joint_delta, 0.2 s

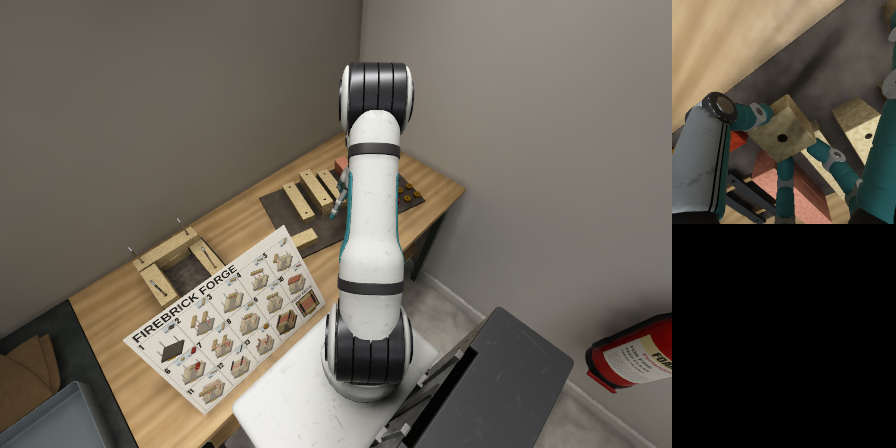R joints 47 44 96 0 40 -32, 446 -410 119, 0 0 -100, 97 -25 0, 47, tips 0 -30 145, 111 -36 129, 17 27 146, -17 27 146, -111 -36 131. Torso joints 781. Base. Camera -6 131 900, 43 -43 -80, -70 -71 0

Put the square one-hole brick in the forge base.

R451454551500500534485t500531482i500500500m486474485r515475485l501500500 B500500500
